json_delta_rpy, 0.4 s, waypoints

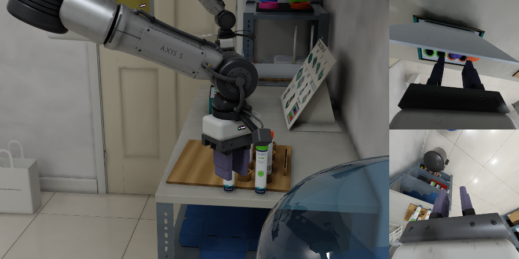R 480 -450 1132, 1 0 -100, -58 -81 0, 26. L 154 735 1051, 10 4 -99, 27 -96 -1, 39. Base. Camera 706 -1318 1528, -30 89 -34, 95 32 0

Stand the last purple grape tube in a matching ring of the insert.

{"right": {"position": {"x": 0.0, "y": 0.2, "z": 0.1}}, "left": {"position": {"x": -7.2, "y": -1.6, "z": 77.1}, "rotation": {"roll": -0.1, "pitch": 0.0, "yaw": 0.0}}}
